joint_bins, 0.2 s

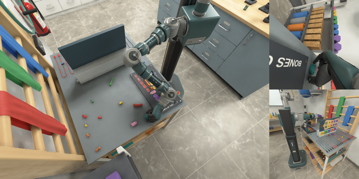R joints 84 60 -115 107 22 -86 62, 526 -393 814, -10 -71 -69, 98 -17 4, 28, tips 15 17 124, 15 77 126, 7 43 70, -10 41 60, -21 39 55. Torso joints 638. Base. Camera 781 -508 1692, -48 6 -88, 16 99 -2

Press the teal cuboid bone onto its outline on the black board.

128 128 128 128 128 128 128 74 128 128 128 128 128 128 128 128 128 128 127 130 128 128 129 128 128 128 128
